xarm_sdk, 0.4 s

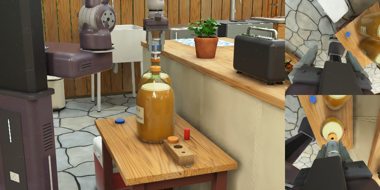R 367 -245 393, -1 0 -100, 73 -68 0, 41. L 441 164 388, 0 0 -100, 0 -100 0, 94. Base. Camera -983 -1031 615, 82 52 -26, 53 -85 -1
right.set_servo_cartesian([366.6, -245.3, 393.3, -179.7, 0.5, 47.0])
right.set_gripper_position(374)
left.set_servo_cartesian([441.2, 163.7, 388.0, -180.0, 0.1, 0.0])
left.set_gripper_position(850)
base.move(0.0, 0.0, 0.0)

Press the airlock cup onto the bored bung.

right.set_servo_cartesian([364.7, -245.9, 368.5, -179.7, 0.5, 47.0])
right.set_gripper_position(283)
base.move(-0.2, 0.0, 0.0)
